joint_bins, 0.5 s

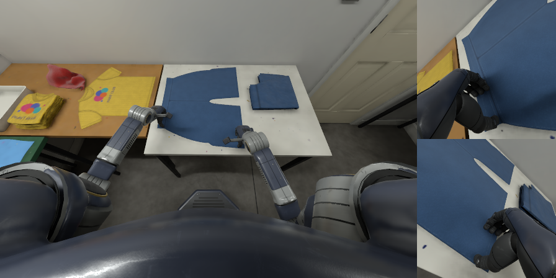R joints -64 -13 46 107 -5 -62 24, 434 -157 816, 1 0 -100, 100 -1 1, 54, tips 15 13 124, 21 81 125, 4 81 125, -12 82 122, -27 84 109. L joints 62 37 -83 84 23 -54 23, 554 254 817, 0 0 -100, -100 1 0, 53, tips 15 -12 124, 21 -81 125, 4 -81 125, -12 -82 122, -27 -84 109. Torso joints 634. Base. Head 0 63. Camera 112 0 1476, 44 0 -90, 0 -100 0

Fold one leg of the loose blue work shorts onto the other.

128 128 128 126 128 130 128 143 128 128 128 128 128 128 128 128 128 128 128 128 128 128 128 128 127 128 126 128 130 128 145 128 128 128 128 127 128 128 127 128 128 128 128 128 128 128 128 128 128 128 128 128
